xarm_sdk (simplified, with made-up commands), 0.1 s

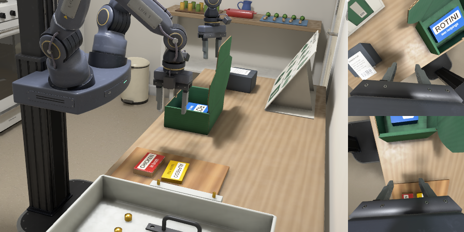R 467 -238 134, 1 1 -100, 100 -2 1, 69. L 474 264 179, 10 -11 -99, -65 -76 2, 50. Base. Camera 823 -1417 644, -26 88 -40, 95 31 6
right.set_servo_cartesian([467.1, -238.4, 134.0, 179.7, -0.4, 89.1])
right.set_gripper_position(533)
left.set_servo_cartesian([474.1, 264.0, 179.1, 179.1, -8.4, -40.4])
left.set_gripper_position(387)
base.move(0.0, 0.0, 0.0)

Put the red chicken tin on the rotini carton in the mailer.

right.set_servo_cartesian([461.6, -309.4, 128.4, 179.8, -0.1, 88.5])
left.set_servo_cartesian([474.0, 264.4, 179.1, 179.1, -8.4, -40.4])
